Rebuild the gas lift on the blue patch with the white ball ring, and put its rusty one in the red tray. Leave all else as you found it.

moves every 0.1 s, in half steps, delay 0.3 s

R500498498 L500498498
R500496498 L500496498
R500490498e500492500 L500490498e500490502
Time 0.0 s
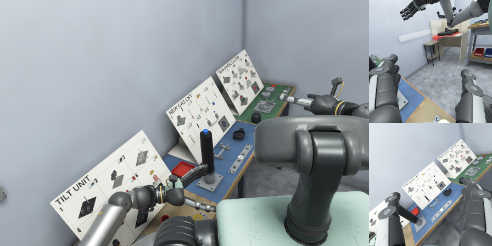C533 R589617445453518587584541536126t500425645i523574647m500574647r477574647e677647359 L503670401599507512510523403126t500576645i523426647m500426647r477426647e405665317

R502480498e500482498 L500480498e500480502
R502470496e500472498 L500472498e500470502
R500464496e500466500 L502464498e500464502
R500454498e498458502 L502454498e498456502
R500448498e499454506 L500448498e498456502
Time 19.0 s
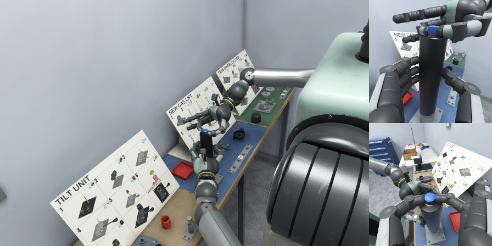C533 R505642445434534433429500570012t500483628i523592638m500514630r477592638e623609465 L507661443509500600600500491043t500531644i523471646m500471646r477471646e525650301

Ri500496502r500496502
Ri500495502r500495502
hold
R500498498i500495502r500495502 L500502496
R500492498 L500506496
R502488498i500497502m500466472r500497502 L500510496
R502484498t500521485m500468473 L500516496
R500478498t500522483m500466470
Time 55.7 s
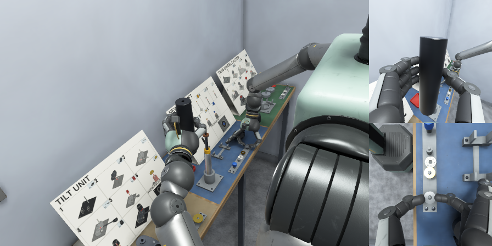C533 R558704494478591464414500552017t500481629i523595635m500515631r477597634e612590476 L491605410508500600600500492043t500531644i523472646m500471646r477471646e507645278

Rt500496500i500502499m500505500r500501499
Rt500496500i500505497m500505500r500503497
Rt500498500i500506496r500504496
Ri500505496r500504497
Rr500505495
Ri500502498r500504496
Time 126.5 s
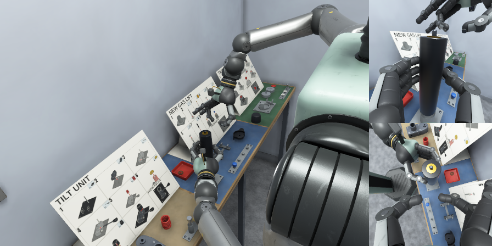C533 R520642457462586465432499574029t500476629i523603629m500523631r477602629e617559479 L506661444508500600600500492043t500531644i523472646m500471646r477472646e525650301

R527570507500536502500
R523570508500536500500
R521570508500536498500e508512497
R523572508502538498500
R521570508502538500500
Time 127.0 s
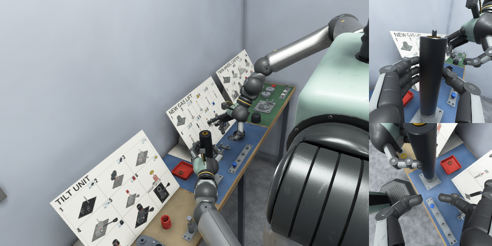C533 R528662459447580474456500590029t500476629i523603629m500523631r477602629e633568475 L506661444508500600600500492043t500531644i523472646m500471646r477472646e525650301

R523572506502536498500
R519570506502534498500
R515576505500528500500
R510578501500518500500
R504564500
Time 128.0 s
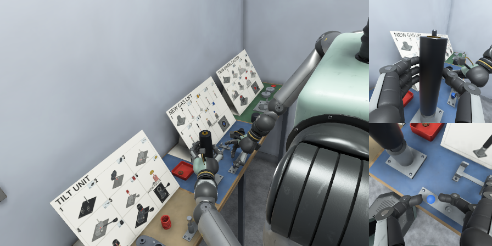C533 R536699464443582499499500600029t500476629i523603629m500523631r477602629e626581475 L506661444508500600600500492043t500531644i523472646m500471646r477472646e525650301

hold
R500498498500502500500
hold
hold
hold
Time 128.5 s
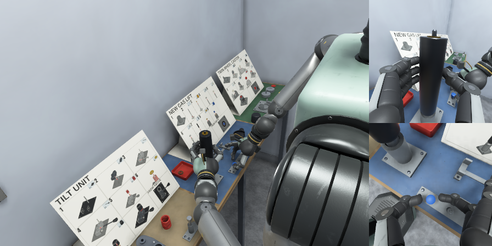C533 R536701464443582500499500600029t500476629i523603629m500523631r477602629e626584475 L506661444508500600600500492043t500531644i523472646m500471646r477472646e525651301

R500504498
R502508498
R502510498
R502510500
R502508498
hold
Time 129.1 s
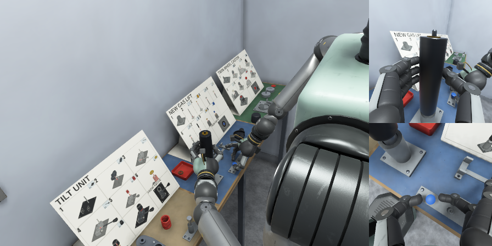C533 R536703464443582500500500600029t500476629i523603629m500523631r477602629e625585475 L506661444508500600600500492043t500531644i523472646m500471646r477472646e525651301

R500498498
Rt500502500m500498500
Rt500505500m500495500
Rm500495500
Rt500504500m500495500
Rt500503500m500495500
Rt500503500m500495500
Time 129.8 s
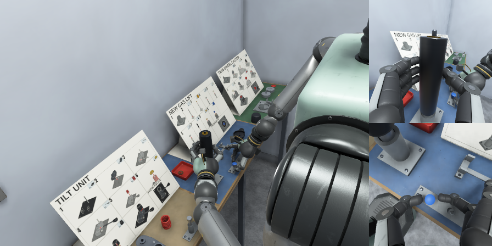C533 R536704464443582500500500600026t500477629i523603629m500521631r477602629e625586475 L506661444508500600600500492043t500531644i523472646m500471646r477472646e525651301

Rt500499500m500499500
Rt500500499i500498502m500497498r500498502
Ri500495505r500495504
Rt500502498i500494505m500496498r500494505
R500496498t500503499i500494504m500497499r500494505
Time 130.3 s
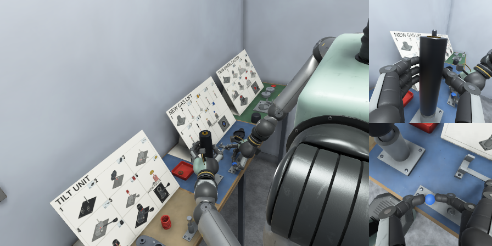C533 R536704464443582500500500600017t500480629i523603629m500515631r477602629e625586475 L506661444508500600600500492043t500531644i523472646m500471646r477472646e525651301

R500488498i500496503r500495504
R500476498i500495503r500495504
R502462496i500496503r500496503
R500446498500498500500
R498426498500488502500
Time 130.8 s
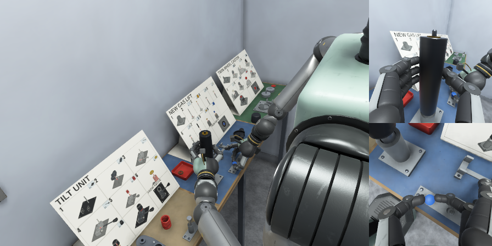C533 R536703464443582500500500600016t500481629i523595635m500515630r477595635e625586475 L506661444508500600600500492043t500531644i523472646m500471646r477472646e525651301

R494412497500478502500
R489404495500468502500
R489404495500464502500
R489406495500462500500
R487404493500462500500
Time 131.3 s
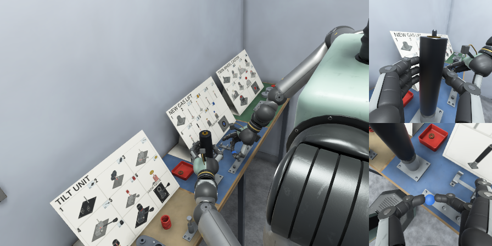C533 R535685463442581494489500599016t500481629i523591638m500515631r477592638e633578474 L506661444508500600600500492043t500531644i523472646m500471646r477472646e525651301

R483404492498462502500
R479408490498464502500
R468412483502466498500e464478518
R455414476504466496500
R440418468505470493500
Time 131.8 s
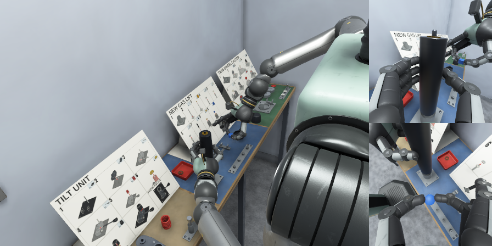C533 R532659462446580474456500590016t500481629i523591638m500515631r477592638e638570473 L506661444508500600600500492043t500531644i523472646m500471646r477472646e525651301

R432426461505472493500
R433440457503478494500
R439460456502484496500
R447486455498492502500
R458506458496500504500e460502506
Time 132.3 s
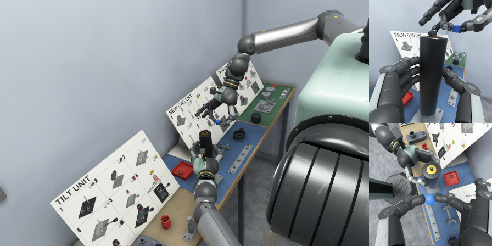C533 R517638455459583463432499573016t500481629i523591638m500515631r477592638e623564478 L506661444508500600600500492043t500531644i523472646m500471646r477472646e525651301

R473516471496502504500
R488516485
R497510492
hold
R500498498
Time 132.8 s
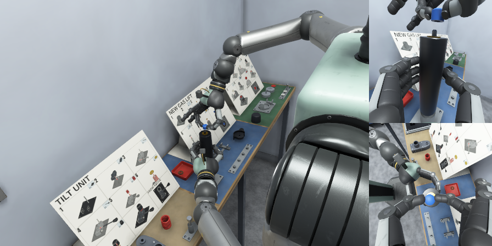C533 R506637446460582460429500570016t500481629i523591638m500515631r477592638e608563480 L506661444508500600600500492043t500531644i523472646m500471646r477472646e525650301

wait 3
R500502498
R498504500
R498508500
R500510498
R502510496
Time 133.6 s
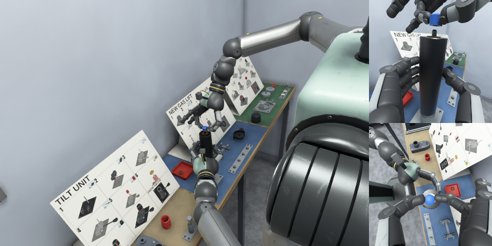C533 R505639445460582460429500570016t500481629i523591638m500515631r477592638e608564480 L506661444508500600600500492043t500531644i523472646m500471646r477472646e525650301

R502508496t500501500
Rm500499500
R500500498t500499500m500501500
hold
Rt500499500m500501500
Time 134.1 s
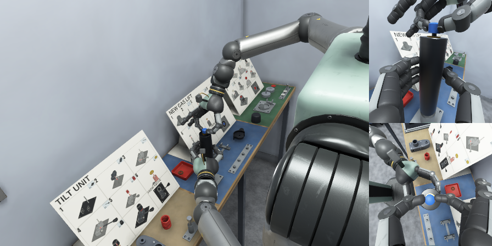C533 R505641446460582460429500570016t500481629i523591638m500515631r477592638e607565480 L506661444508500600600500492043t500531644i523472646m500471646r477472646e525650301

Rt500498500m500501500
Rt500497500m500502500
hold
Rt500499500i500504497m500503500r500504497
Rt500501500i500507495r500507494
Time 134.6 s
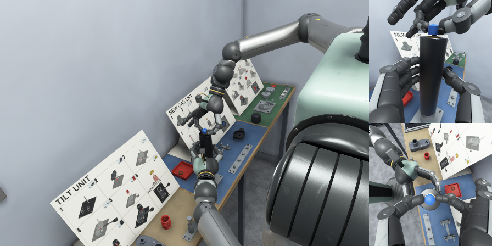C533 R505642446460582460429500570019t500479629i523591638m500516631r477592638e607565480 L506661444508500600600500492043t500531644i523472646m500471646r477472646e525650301

Ri500509494r500508493
R502490498i500507495r500507495
R502482498i500504497
R500478496i500502498r500503498
R500478496
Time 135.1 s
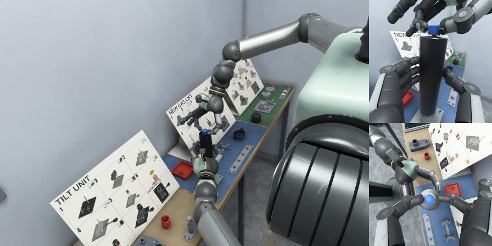C533 R505642446460582460429500570023t500478629i523598633m500519631r477597633e607565480 L506661444508500600600500492043t500531644i523472646m500471646r477472646e525650301

Ri500502498
hold
hold
hold
Rt500502500i500502498m500498500
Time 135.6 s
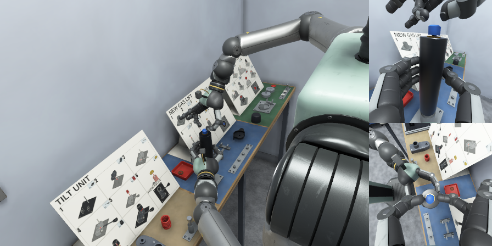C533 R505637446459582460429500571023t500479629i523600631m500520631r477603629e608564480 L506661444508500600600500492043t500531644i523472646m500471646r477472646e525650301

Rt500505500m500494500
hold
Rt500504500m500494499
Rt500503500m500494499
Rt500503500m500495500
Rt500503500m500495500
Rt500504500m500495500
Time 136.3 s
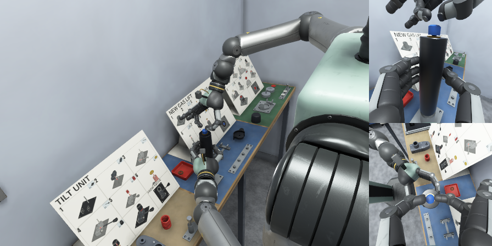C533 R505637446460582460429500570013t500483629i523600632m500514631r477603629e608564480 L506661444508500600600500492043t500531644i523472646m500471646r477472646e525650301

Rt500504500m500495500
Rt500505500
Rt500505499
R500502498t500505500
R500506498t500500499
